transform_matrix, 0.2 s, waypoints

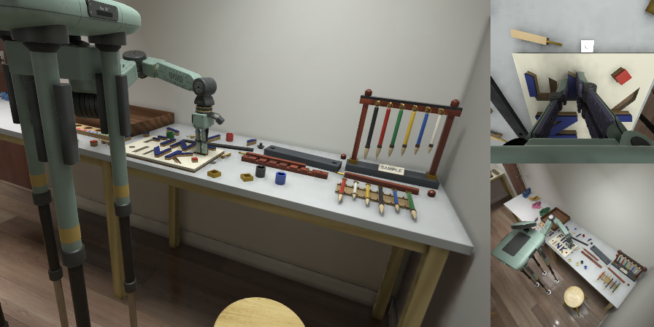R 440 -317 845, 0 -1 -100, -96 26 0, 13. Base. Camera -710 -598 1243, 93 8 -36, 12 -99 8
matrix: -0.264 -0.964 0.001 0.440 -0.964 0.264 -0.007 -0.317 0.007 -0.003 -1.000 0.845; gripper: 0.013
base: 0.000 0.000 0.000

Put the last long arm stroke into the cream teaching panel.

matrix: -0.264 -0.965 0.001 0.440 -0.964 0.264 -0.007 -0.316 0.007 -0.002 -1.000 0.840; gripper: 0.000
